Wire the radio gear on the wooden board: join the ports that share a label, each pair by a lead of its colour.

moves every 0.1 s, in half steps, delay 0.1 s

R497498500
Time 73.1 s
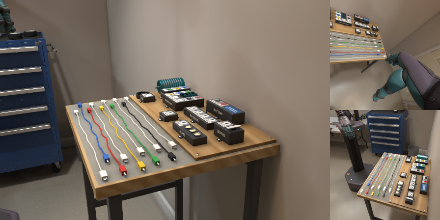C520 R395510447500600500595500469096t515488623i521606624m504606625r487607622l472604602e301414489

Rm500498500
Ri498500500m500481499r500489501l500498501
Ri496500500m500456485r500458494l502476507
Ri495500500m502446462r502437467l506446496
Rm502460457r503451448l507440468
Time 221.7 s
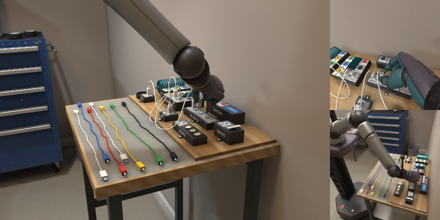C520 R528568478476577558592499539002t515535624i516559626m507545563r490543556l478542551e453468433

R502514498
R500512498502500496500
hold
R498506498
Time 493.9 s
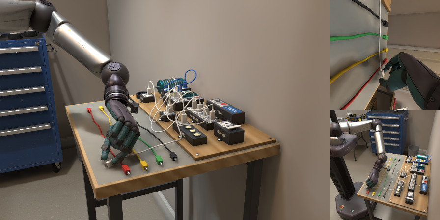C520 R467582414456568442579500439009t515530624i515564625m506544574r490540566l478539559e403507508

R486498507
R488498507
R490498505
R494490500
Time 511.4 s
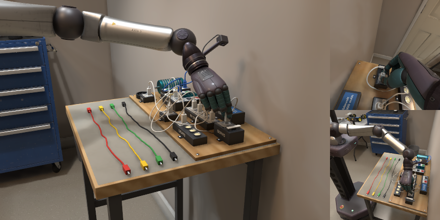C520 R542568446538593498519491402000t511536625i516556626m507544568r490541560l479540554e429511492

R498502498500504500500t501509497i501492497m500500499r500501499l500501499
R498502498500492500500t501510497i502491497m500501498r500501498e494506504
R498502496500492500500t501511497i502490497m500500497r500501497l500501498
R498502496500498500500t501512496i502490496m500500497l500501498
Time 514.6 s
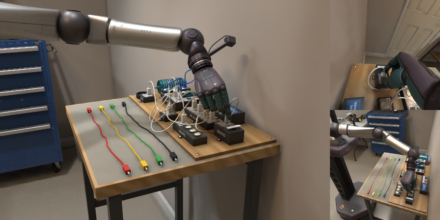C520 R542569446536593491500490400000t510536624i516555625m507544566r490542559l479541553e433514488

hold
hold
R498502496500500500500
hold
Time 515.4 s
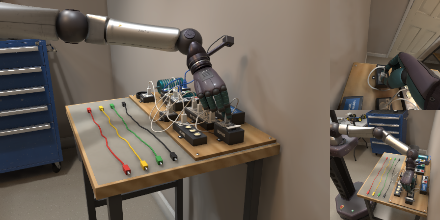C520 R542569446537593492503491400000t510536624i516555625m507544566r490542559l479541553e432513489

R498504496500468500500
R498504494500464500500e477490521
R498504494500462500500
R498504494500464500500
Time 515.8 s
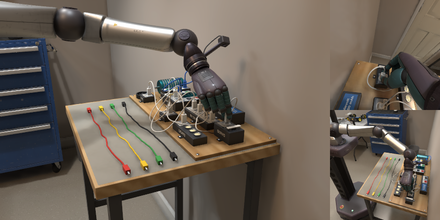C520 R542569446537593498517491402000t511536624i516556625m507544566r490542559l479541553e429512491

R498502496500474498500
hold
hold
hold
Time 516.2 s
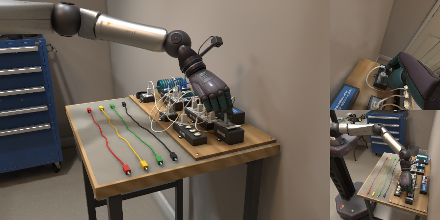C520 R542569446538593504533490406000t511536624i516556625m507544566r490542559l479541553e427508494

hold
R500504498500514502500t501509497i501492498
R500504500500526502500t501511497i501491497m500500499r500500499l500501499
R500506500500538502500i502490497m500501498r499501498
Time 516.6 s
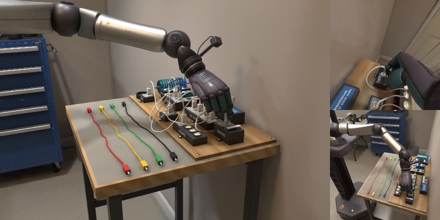C520 R542569446538593504532490406000t511536624i516556625m507544566r490542559l479541553e427509494

R500506498500542500500l500501498
R498506498500540500500
R500506498500534500500m500500499r500500499
R500506496500514500500
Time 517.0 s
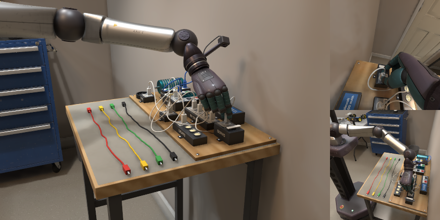C520 R542569446537593496512491401000t509537624i518555625m507545564r489543557l478542551e430513491

R500506494500496500500
R498506494500490500500
R498506494500492500500
hold
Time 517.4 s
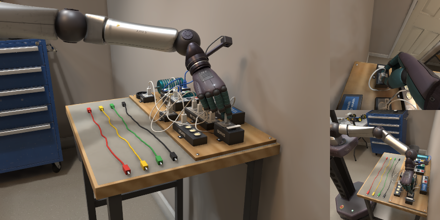C520 R542569446537593494508491401000t509537624i518555625m507545563r490543556l478542551e431513490

hold
hold
R500506496500486500500e492506506
R500506496500472500500
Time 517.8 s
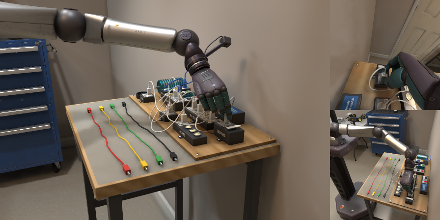C520 R542569446537593495510491401000t509537624i518555625m507545563r490543556l478542551e430513490

R500506494500462500500
R500506494500458500500
R500506492500456500500
R500506492500456500500
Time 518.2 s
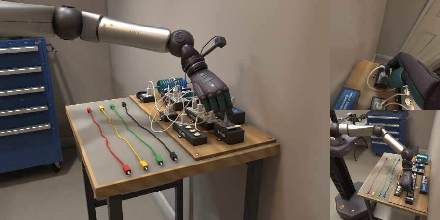C520 R542569446537593502527491404000t509537624i518555626m507545563r490543556l478542551e428510493

R500504492500456500500
R498502492500460500500e513434491
R498502494500470498500
hold
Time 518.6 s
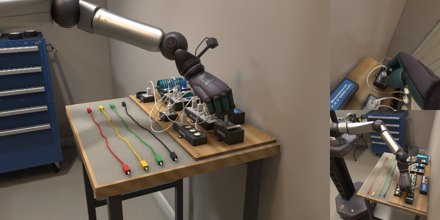C520 R542570446536593511549491413000t509536624i518555626m507545563r490543556l478542551e428500493

hold
hold
R500502496
hold
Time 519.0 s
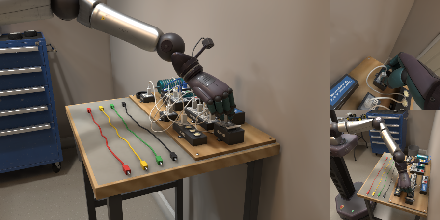C520 R542570446536592513555491417000t509536624i518555626m507545563r490543556l478542551e429496493

R500500496t500515495i501486495
R500496496t500518493i502484493
R500496498500508502500t500518493i502483493
R500496498500524506500i502485493
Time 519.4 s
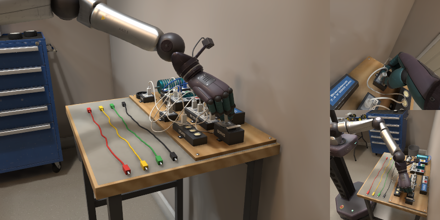C520 R542570446536592514555491417000t506537623i518553625m507545563r490543556l478542551e429496492

R500496500498538508500t513511498i500492497
R500496502498546508500t515504501i499499500
R500496502498548508500
R500496500499550510500t514507500i500495498
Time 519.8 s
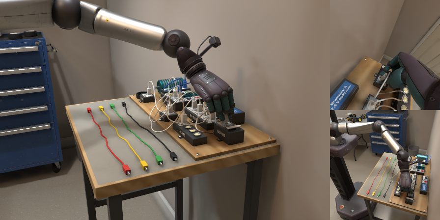C520 R542569446534594508541493409000t502541622i518550624m507545563r490543556l478542551e429504493

R502496500501550510500t510511498i501490496
R502498500501550510500t507511497i501490496
R502498502501550510500t506513496i501489495
R502498502501550510500t506515496i501487495
